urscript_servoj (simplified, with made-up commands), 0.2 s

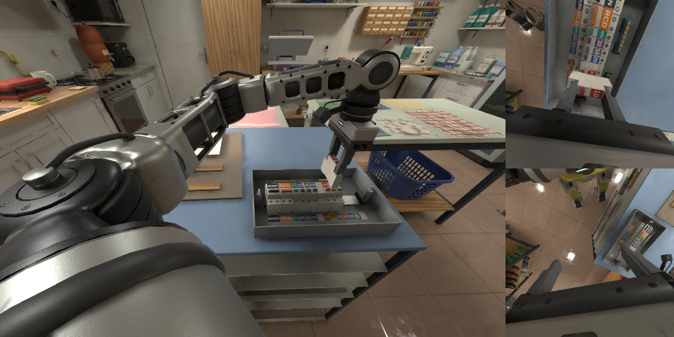R joints 159 17 -106 84 -26 104 -114, 279 -42 443, 0 0 -100, 0 100 0, 110. L joints 92 36 -79 87 91 -103 11, 493 180 161, -1 1 -100, 64 77 0, 43. Torso joints 450. Base. Head 48 39. Camera 97 64 424, 52 58 -63, 74 -67 0
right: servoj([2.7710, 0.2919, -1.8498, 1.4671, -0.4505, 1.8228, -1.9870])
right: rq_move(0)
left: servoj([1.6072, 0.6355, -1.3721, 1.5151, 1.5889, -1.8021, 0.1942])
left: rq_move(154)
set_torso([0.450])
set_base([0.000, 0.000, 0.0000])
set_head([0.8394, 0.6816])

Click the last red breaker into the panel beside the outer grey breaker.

right: servoj([2.7710, 0.2919, -1.8497, 1.4682, -0.4500, 1.8214, -1.9861])
left: servoj([1.5963, 0.5053, -1.3851, 1.3522, 1.5483, -1.7718, 0.1536])
left: rq_move(175)
set_base([0.000, 0.000, 0.0004])
set_head([0.8391, 0.6797])
